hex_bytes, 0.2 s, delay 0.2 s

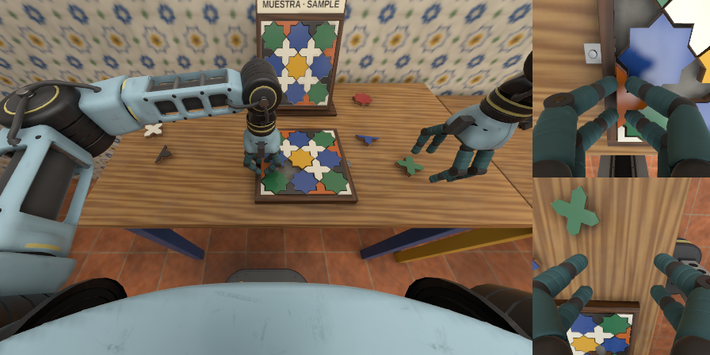R 377 318 244, 0 100 0, 4 0 -100, 63, tips 19 -40 131, 19 39 131, -19 39 131, -19 -39 131. L -11 393 291, 0 100 0, 100 0 0, 5, tips 19 11 131, 19 -10 131, -19 -10 131, -19 11 131. Base. Head 0 57. Camera 440, 0 84 54, 100 0 0

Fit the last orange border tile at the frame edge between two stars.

8008008008008008006F0800800800800800800800800800800800800801800809800800800FFF80085481D800780839800782838800882836800800800800800
